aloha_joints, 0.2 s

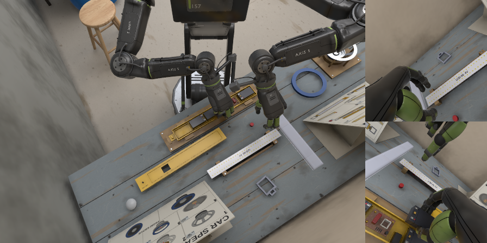R joints 61 18 -82 113 32 -78 58, 405 67 89, 1 1 -100, 82 57 1, 29, tips 15 25 124, 24 69 125, 7 69 125, -10 43 56, -22 41 51. L joints 97 45 -108 121 52 -90 110, 467 205 155, 0 1 -100, -86 -51 -1, 42, tips 15 -18 124, 24 -75 126, 6 -75 125, -10 -40 66, -21 -39 59. Torso joints 458. Base. Camera 803 7 951, -36 -10 -93, -7 99 -8
[1.697, 0.790, -1.879, 2.117, 0.912, -1.563, 1.927, 0.44, 0.015, -0.018, 0.124, 0.024, -0.075, 0.126, 0.006, -0.075, 0.125, -0.010, -0.040, 0.066, -0.021, -0.039, 0.059, 1.060, 0.313, -1.434, 1.973, 0.560, -1.356, 1.004, 0.30, 0.015, 0.025, 0.124, 0.024, 0.069, 0.125, 0.007, 0.069, 0.125, -0.010, 0.043, 0.056, -0.022, 0.041, 0.051, 0.458, 0.000, 0.000, 0.000]

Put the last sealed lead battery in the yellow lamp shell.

[1.699, 0.795, -1.880, 2.125, 0.910, -1.564, 1.930, 0.44, 0.015, -0.018, 0.124, 0.024, -0.075, 0.126, 0.006, -0.075, 0.125, -0.010, -0.040, 0.066, -0.021, -0.039, 0.059, 1.062, 0.309, -1.434, 1.976, 0.558, -1.362, 1.007, 0.15, 0.017, 0.051, 0.115, 0.023, 0.056, 0.121, 0.006, 0.056, 0.120, -0.010, 0.043, 0.056, -0.021, 0.041, 0.052, 0.458, 0.021, -0.016, -0.098]
